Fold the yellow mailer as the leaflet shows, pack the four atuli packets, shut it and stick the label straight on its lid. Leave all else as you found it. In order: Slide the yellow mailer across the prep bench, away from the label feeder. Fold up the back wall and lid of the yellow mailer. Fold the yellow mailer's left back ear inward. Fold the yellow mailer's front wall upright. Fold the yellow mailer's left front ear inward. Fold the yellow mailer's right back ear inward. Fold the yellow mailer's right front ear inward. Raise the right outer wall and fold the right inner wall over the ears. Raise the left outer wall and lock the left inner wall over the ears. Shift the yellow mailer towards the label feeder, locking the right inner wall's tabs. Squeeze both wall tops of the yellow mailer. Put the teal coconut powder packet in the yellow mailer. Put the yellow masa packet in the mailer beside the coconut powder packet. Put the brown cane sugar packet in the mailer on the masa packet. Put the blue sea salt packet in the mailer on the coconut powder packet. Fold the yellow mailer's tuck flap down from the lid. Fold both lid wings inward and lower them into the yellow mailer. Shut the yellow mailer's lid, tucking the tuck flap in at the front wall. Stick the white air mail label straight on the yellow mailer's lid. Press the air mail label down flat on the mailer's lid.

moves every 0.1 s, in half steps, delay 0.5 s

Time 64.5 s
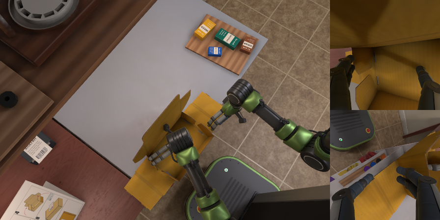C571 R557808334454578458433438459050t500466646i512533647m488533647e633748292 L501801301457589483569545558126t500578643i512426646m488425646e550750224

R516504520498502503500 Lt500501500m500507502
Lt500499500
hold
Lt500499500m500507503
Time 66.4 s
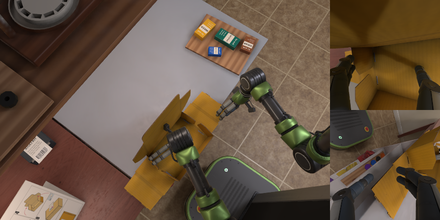C571 R566810345447571454438431464050t500466645i512533647m488533647e627749290 L501801301457589483569544558126t500577645i512426647m488426646e550750224

R488496516 Li500502501
R494488506500502500500
R494476501503504495500
R490464496509510486500 Lt500494502m500509503
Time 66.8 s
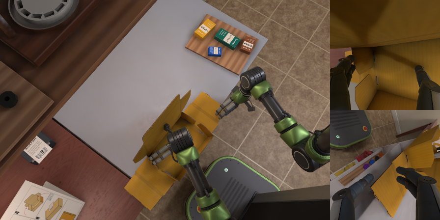C571 R564810348442566452441425469050t500466645i512533647m488533647e625749293 L501801301457589483569544558126t500577645i512427646m488426646e550750224

R488454493514516478500 Lt500493502
R486448491519520474500 Lm500510503
R484444488522522473500t500501500 Lt500493503
R480436483526526478500 Li500502502
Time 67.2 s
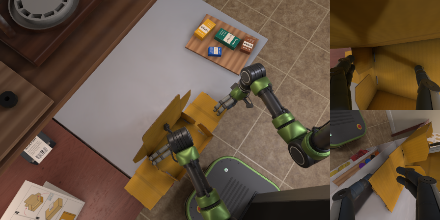C571 R563808350440565453442424470050t500466645i512533647m488533647e624749294 L501800302457589483569544558126t500576645i512426646m488425647e550750224

R476428478530528486500 Lt500493503m500510503
R472422470534532495500
R465418466531534503500 Lt500492503i500502501
R459418460522536514500
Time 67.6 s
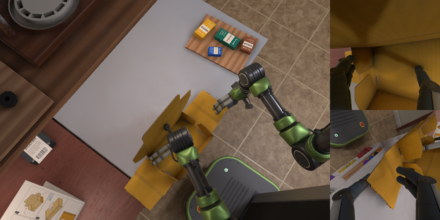C571 R561799348446578467428437470051t500465646i512533647m488533647e628749292 L502801302457589483569544558126t500576645i512426646m488425647e550750224

R453422458511536524500t500502500
R448430455500538531500
R439438454490540534500 Lt500492503
R433448453481542538500
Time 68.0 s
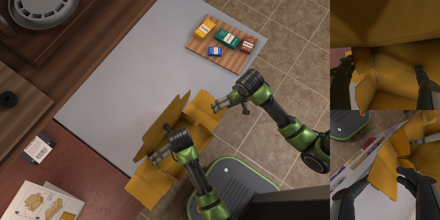C571 R557789345446583489421445472051t500465646i512533647m488533647e636747290 L501800302457589483569545557126t500576645i512426647m488425646e550750224

R428458452473544539500 Li500502500
R426474453462548542500
R429488460453550544500
R441504470447550547500t500502499
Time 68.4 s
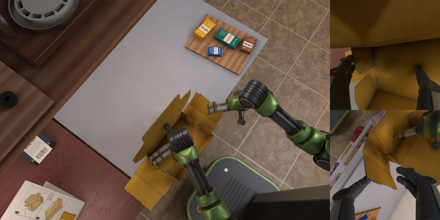C571 R549776338434575505425435487050t500465646i512533647m488533647e644746290 L502800302457589483569544557126t500576645i512426647m488426646e550750224

R458516480442548551500
R471524489438546553500
R480530494436544556500t500499500
R485536498435542558500 Lt500492504
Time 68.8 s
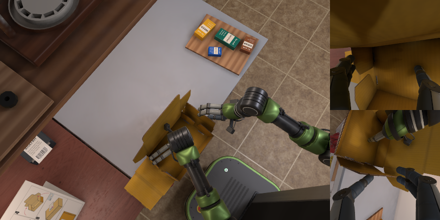C571 R537770331420559512443420518050t500466646i512533647m488533647e647745293 L502800302457589483569544558126t500575645i512426647m488426646e550750224

R490540501435542558500
R493542503435542558500t500497501
R496544502439540556500
R500546500442540554500t500497501 Lt500492503
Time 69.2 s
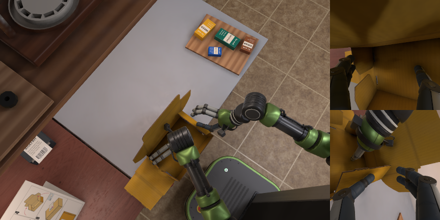C571 R531774328409537519482423561047t500469645i512533647m488533647e653742287 L502800302457589483569544558126t500575645i512426646m488426646e550750224

R504546498449538551500 Li500501501
R507544497456534543500
R507542497465530537500 Lt500492502
R505538496470528533500
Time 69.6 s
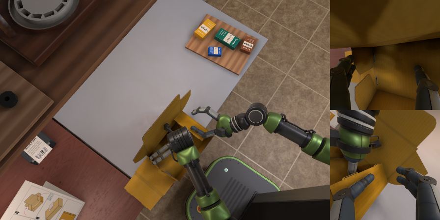C571 R530779328406517529515446583049t500467645i512533647m488533647e656739282 L502800302457589483569544558126t500575646i512426647m488426647e550750224

R498534499473526528500
R493532503473524523500
R485526509480518513500 Lm500508503
R476518516485510502500 Lt500491503
